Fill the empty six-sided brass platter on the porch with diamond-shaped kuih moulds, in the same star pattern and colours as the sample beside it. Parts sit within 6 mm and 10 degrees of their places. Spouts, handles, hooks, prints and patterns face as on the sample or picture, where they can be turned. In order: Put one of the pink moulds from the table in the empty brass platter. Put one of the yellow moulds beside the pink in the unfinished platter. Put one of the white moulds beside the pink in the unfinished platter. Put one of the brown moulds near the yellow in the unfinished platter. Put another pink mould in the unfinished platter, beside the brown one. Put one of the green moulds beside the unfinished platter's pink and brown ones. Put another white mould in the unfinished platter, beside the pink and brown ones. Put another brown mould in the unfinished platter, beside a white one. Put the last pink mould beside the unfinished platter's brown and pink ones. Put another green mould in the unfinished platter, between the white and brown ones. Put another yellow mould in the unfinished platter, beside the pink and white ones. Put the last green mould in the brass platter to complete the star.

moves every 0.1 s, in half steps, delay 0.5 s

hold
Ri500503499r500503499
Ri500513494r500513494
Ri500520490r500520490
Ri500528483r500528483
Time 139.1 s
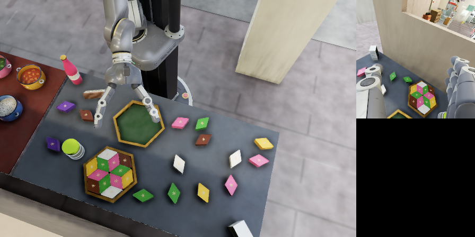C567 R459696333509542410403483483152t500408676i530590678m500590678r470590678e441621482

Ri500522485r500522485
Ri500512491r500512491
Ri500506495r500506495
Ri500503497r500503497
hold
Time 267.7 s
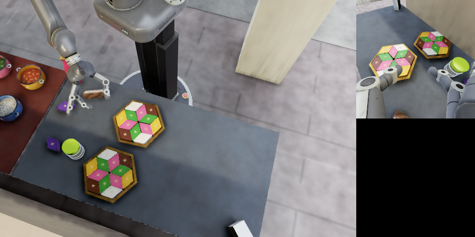C567 R414757381542564436416500445062t500456676i530624657m500541678r470625657e357648495

done
